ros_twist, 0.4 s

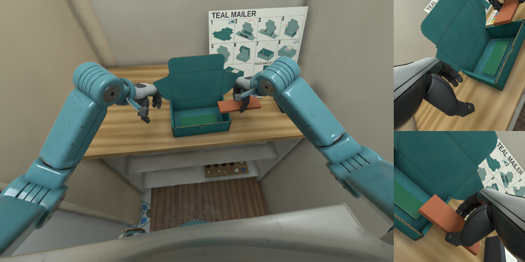R 512 -217 953, 1 0 -100, 100 2 1, 44, tips 15 16 124, 21 75 126, 4 76 125. L 493 87 974, 0 0 -100, -89 45 0, 52, tips 15 -13 125, 21 -80 125, 4 -80 125. Base. Head -8 57. Camera 123 -10 1395, 55 -8 -83, -14 -99 0

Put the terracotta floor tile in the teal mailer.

right_twist: {linear: {x: 0.022, y: 0.220, z: -0.010}, angular: {x: 0.00, y: 0.00, z: -0.02}}
right_gripper: {position: 0.029}
right_thumb: {thumb_x: 0.000, thumb_y: 0.000, thumb_z: 0.000}
right_index: {index_x: 0.000, index_y: 0.000, index_z: 0.000}
right_middle: {middle_x: 0.000, middle_y: 0.000, middle_z: 0.000}
left_twist: {linear: {x: 0.000, y: 0.000, z: 0.000}, angular: {x: 0.00, y: 0.00, z: 0.00}}
left_gripper: {position: 0.052}
left_thumb: {thumb_x: 0.000, thumb_y: 0.000, thumb_z: 0.000}
left_index: {index_x: 0.000, index_y: 0.000, index_z: 0.000}
left_middle: {middle_x: 0.000, middle_y: 0.000, middle_z: 0.000}
cmd_vel: {linear: {x: 0.000, y: 0.000}, angular: {z: 0.000}}
head: {pan: 0.00, tilt: 0.00}
